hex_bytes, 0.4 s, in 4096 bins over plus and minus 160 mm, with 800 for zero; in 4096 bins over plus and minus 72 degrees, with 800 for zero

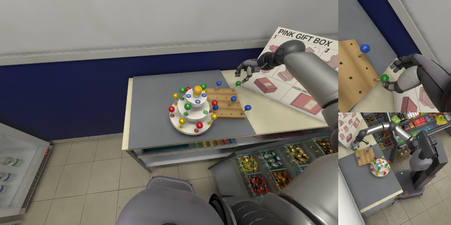R 346 387 459, 0 100 -1, -22 1 98, 34, tips 12 16 104, 20 63 105, 5 62 105, -8 34 55. Base. Head 9 56. Camera 510, 0 83 55, 100 0 0

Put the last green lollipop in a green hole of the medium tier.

7EE80A8267FF7F680E92F800800800800800800800800800800800800800800800800800
